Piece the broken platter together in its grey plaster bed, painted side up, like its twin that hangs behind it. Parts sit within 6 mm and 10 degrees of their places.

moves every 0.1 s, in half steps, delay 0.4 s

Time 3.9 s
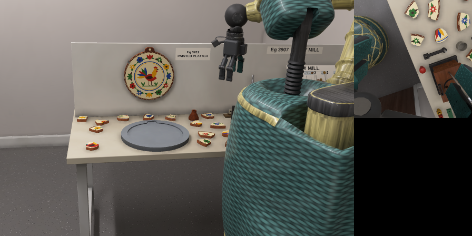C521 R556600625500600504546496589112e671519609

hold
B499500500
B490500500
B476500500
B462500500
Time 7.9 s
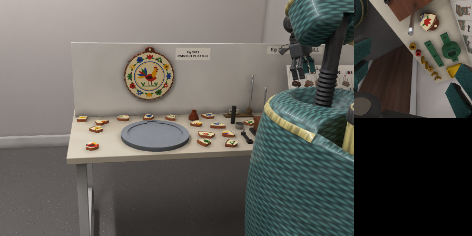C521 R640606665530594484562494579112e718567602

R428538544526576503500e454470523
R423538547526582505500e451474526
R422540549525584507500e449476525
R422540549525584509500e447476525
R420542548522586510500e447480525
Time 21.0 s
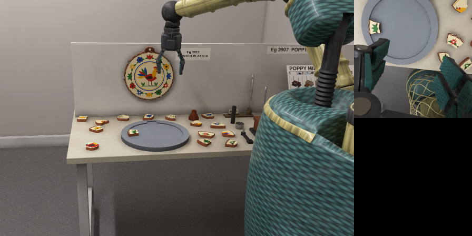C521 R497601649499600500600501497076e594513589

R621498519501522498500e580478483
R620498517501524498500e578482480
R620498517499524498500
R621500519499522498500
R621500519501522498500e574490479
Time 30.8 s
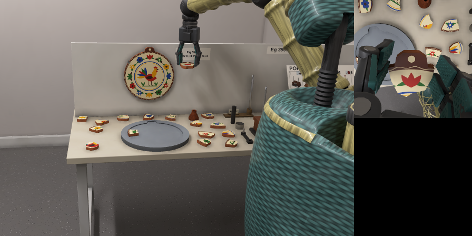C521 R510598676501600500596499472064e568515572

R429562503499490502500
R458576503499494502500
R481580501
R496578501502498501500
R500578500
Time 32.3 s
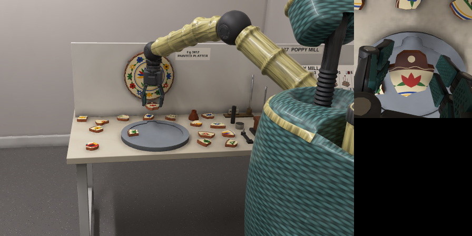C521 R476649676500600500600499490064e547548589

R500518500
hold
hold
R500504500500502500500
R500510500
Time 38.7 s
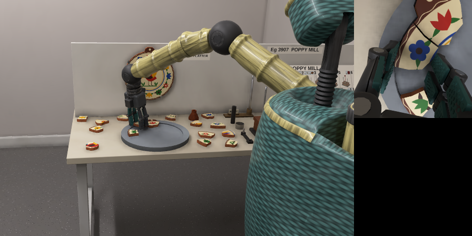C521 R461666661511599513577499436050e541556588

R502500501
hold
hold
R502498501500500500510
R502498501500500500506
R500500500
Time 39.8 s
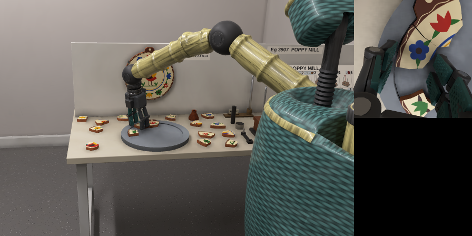C521 R461667661511599513576499436056e541556589

R458486563498430501511
R449500579498416501500
R446504583499412502500
R453504572501422502500
R461504560503434503500
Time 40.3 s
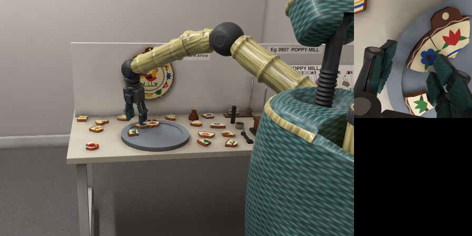C521 R457661667508599514590499456057e542558592

R465506551506444502500
R476516535506462502500
R484524520504478501500
R493514510502488501500
hold
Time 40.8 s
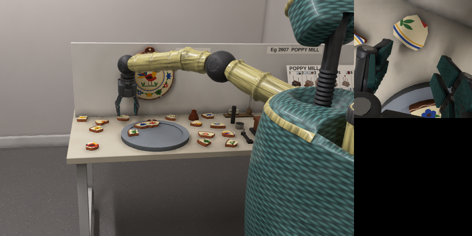C521 R444662686496599515597500526067e541585604

hold
R496512501500502500500
R495526503
R496534501
R498520499
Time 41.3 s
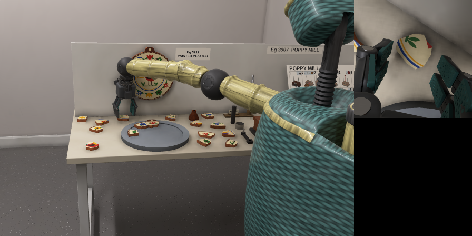C521 R442665690493599516591500541067e538602604

R499510498e502500501
R500506500500502500483
hold
hold
hold
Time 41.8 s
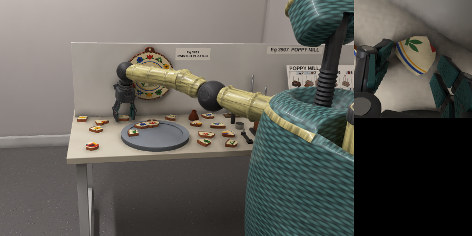C521 R441671690493599516592500540067e535613602

R499496498
R500482494500500500492
R501466488500498500500
R512450478500494500500
R519446470498490499500e541372516
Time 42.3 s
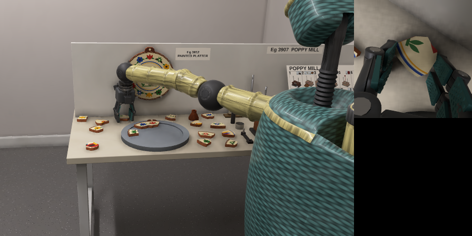C521 R441671690493599516592500539056e535612602

R529450464498482499500e550378516
R543472456496470499500e560384517
R555490451497462497500e569394515
R564498447497456497500
R578500436497446497500
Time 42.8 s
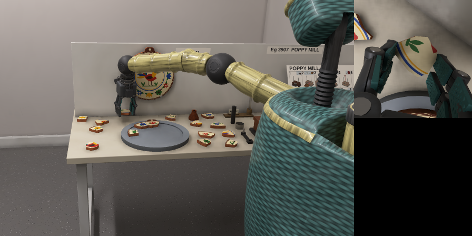C521 R444661685493599515589499545056e542587605

R591500426494436498500
R599498421496432499500
R599498421496430499500e616442530
R597500421498432499500e619458533
R596504423498434501500e616470530
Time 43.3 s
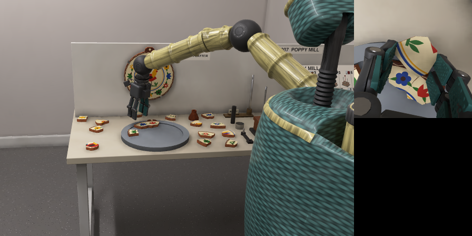C521 R461659670489599510562499578056e562557609

R591510428499436504500e607484527
R577520440499446504500e588498527
R546532467498468499500e546512521
R517536490498488499500
R502524501
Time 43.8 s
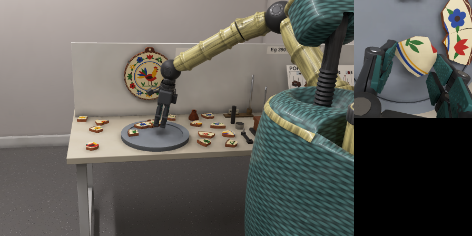C521 R488659648484599501503499600056e593540616

hold
hold
R500502500
hold
hold
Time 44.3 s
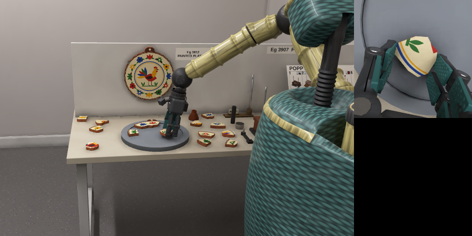C521 R497665642483598497482500598056e605542620

hold
R500500500
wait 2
R500500500
R500506500500498500500
R499510502500496500500
R499512502
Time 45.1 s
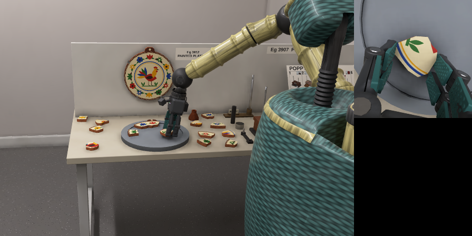C521 R497666642483598497482500598056e605542621

R500510500
hold
hold
R500500500
hold
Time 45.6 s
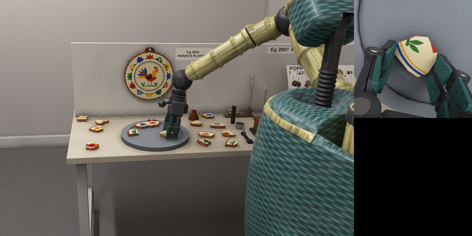C521 R497668642483598497481500598056e604543621

R500500500500500500510
R500500500500500500506
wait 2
R501496498
R499486498
R490474497501500498500
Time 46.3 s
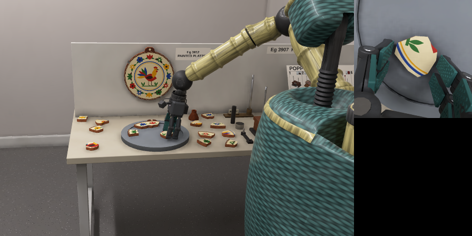C521 R497668642483598497481500598063e604543622

R462470487501502496500
R430476474501502496500
R407488468502502494500e415510478
R396496465500504494500
R394500464500504494500
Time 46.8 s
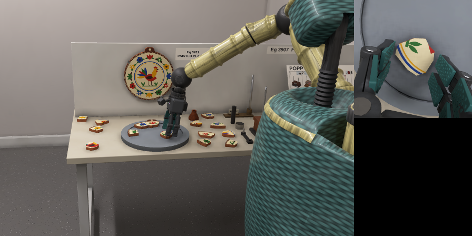C521 R495664642484599497481500598062e604542621

R392500462502502494500
R392500462502502494500
R394500462502504494500e403538461
R394500464502504494500e405544459
R394500464502504494500e405552455
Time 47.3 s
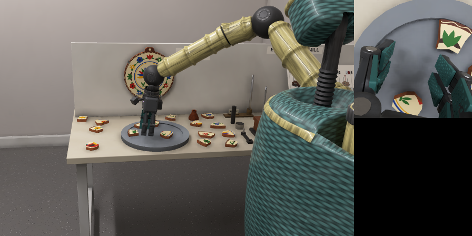C521 R469662633489599498484501599062e581545613

R392500462504504495500e406558449
R394502464504502495500e405566445
R401504466501502496500
R415510470501504496500
R447520483
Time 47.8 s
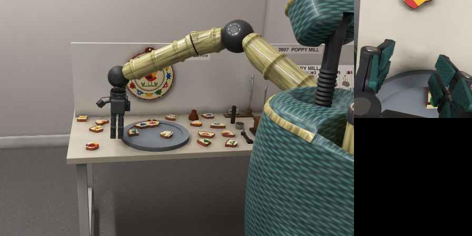C521 R439662622496600499487501599062e553557602

R477524494
R496516501502500501500
hold
R500500500
hold
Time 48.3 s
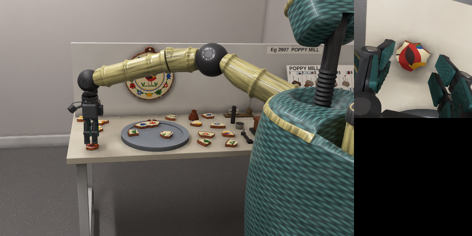C521 R417665614501600499489501599062e531575588

hold
hold
hold
R502498501
hold
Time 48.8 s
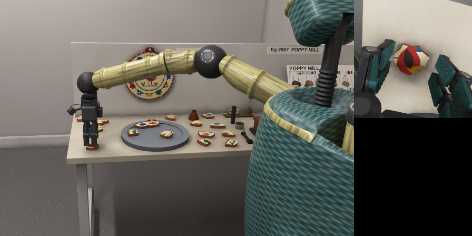C521 R417666614500600500489500599062e530577587

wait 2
R501510498
R499520496
R499522498
R500520500
hold
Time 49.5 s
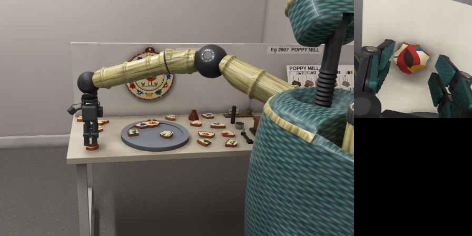C521 R417666615500600500489500599062e530577587

R501504498500500500483
hold
hold
hold
R500496500
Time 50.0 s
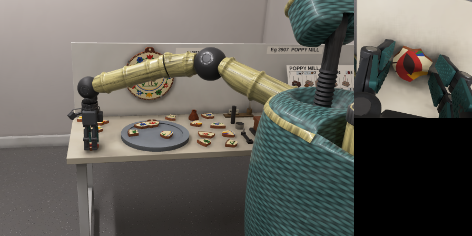C521 R417671614500600500489500599062e529579587

R500484500
R503468503500500500490
R518450509500502500500
R540442519500504500500
R571458536500508500500e562432540
R594486549498512499500e580438555
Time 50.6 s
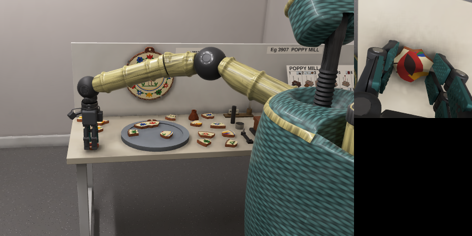C521 R417670614500600500489500599052e529578587

R605500554498514499500e583440554
R605500554498514499500e580446547
R606498552500514500500e578452542
R605498554501514498500e579456536
R605498554499512498500
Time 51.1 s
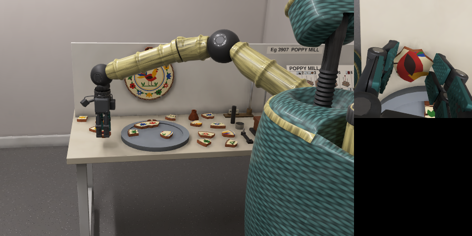C521 R432660622500600501495499600052e542563595

R603500554499512498500
R598502550500512500500
R589504545500512500500
R560512531501508498500e540494519
R529518516e517506513
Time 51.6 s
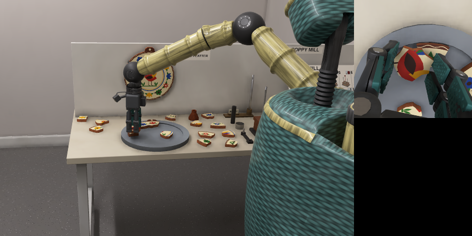C521 R461660637500600500508500600051e565549606

R509516505
hold
hold
hold
hold
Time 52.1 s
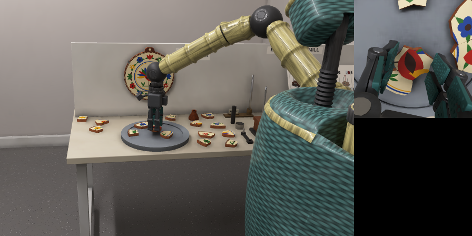C521 R480663647500600500517500599051e579545612

hold
R498498499
hold
R499500498
hold
hold
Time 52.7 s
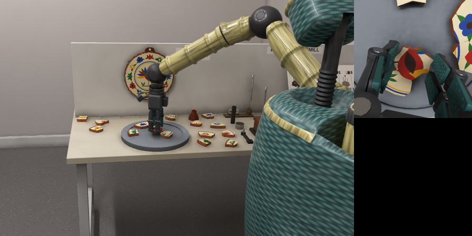C521 R481663647500600500517500599051e579545612

hold
R502500499500508500500
R503502497500514500500
R502508499
R500514500
R500514500
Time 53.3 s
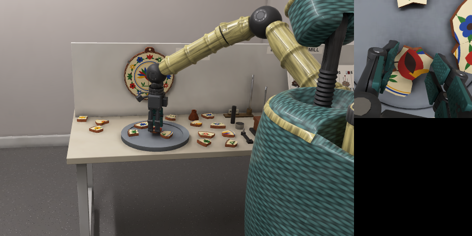C521 R480663647500600500517500599051e578545612

R501508498
hold
hold
hold
R500500500500500500510
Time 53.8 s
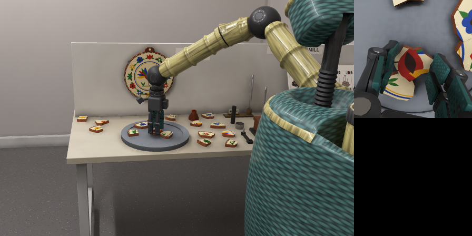C521 R481666647500600500523500597051e577545612

R498498499500500500505
hold
R500500500
R504492499500502500500
R508478500500508500500
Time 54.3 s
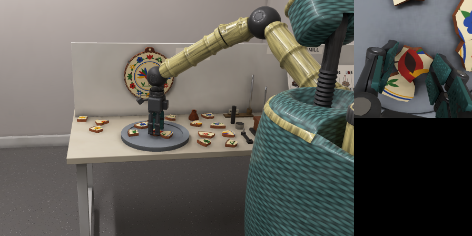C521 R481666647500600500523500597059e577545612

R530472504500526500500
R562480507500554500500
R589492510500576500510e541446480
R601498511500586500500
R603502512498588499500
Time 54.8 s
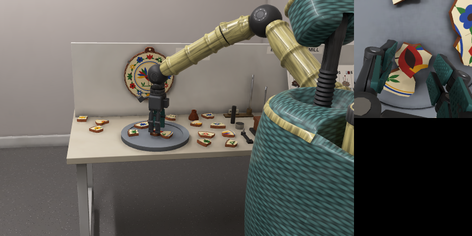C521 R482663647500600500528500596056e578544611

R603502510498588499500
R604502512499590498500
R604500512499590498500
R603500512501588498500e517462467
R603502512501588498500
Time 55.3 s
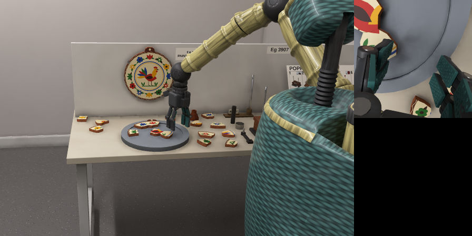C521 R508662650500600500586500551066e588529605

R604502512500590500500
R603502512498590499500
R599502511499586498500
R592504511499580498500
R574510510501564498500
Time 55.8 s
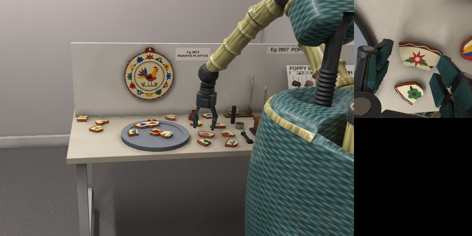C521 R537663654499600500594501467066e594518595

R546518505501540498500e496504501
R520518503501518498500
R506510500
R501502498
hold
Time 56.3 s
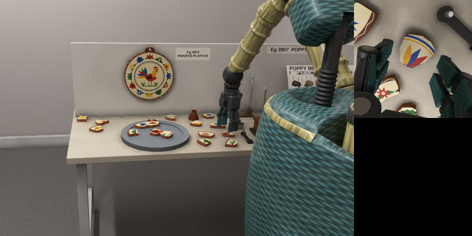C521 R561664657499600500548500412066e595513590

hold
R498510499
R496518499
R498520499
R500518500
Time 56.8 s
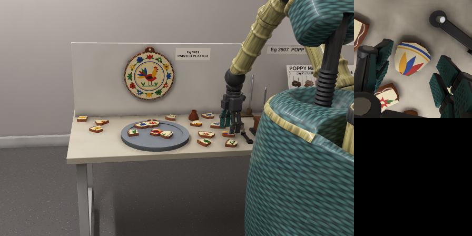C521 R563666657500600500544500410066e595514590

R500510500
R498502499500500500483
hold
hold
hold
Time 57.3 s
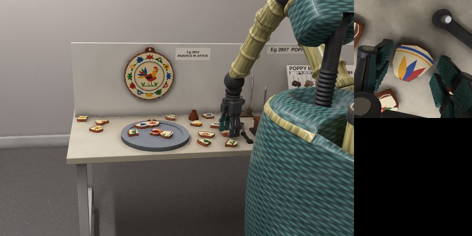C521 R563671657500600500544500410066e593516593

R500498500
R500484500500500500493
R496468499500498500504
R478452496500482500500
R456444494500462500500
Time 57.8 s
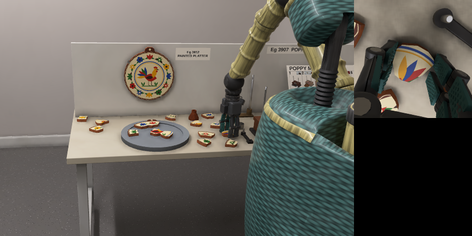C521 R563671657500600500544500410055e593516593

R431464493500440500500
R409486491500422500500e505514520
R401500491500414500500
R399500491499412502500
R399498489499412502500
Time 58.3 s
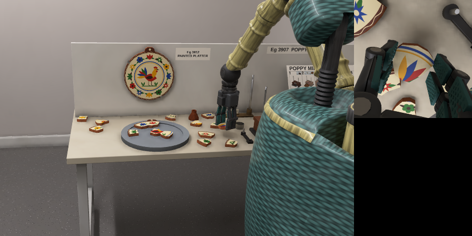C521 R556660656500600500562500421055e595512588

R399500489499412502500
R399500491501414502500e491540539
R401500491501414502500e489542540
R401498489499414502500e483546539
R399500489499414502500e475550537
